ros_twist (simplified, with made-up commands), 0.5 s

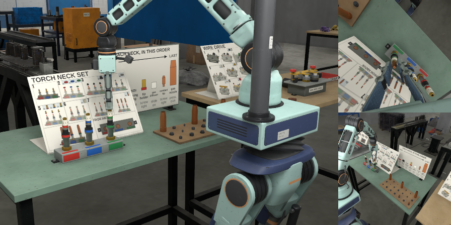R 527 253 178, 0 0 -100, -84 54 0, 20. Base. Camera -822 1045 586, 75 -60 -28, -62 -78 0

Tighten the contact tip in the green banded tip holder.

twist: {linear: {x: 0.000, y: -0.002, z: -0.001}, angular: {x: 0.00, y: -0.01, z: 1.92}}
gripper: {position: 0.020}
cmd_vel: {linear: {x: 0.000, y: 0.000}, angular: {z: 0.000}}
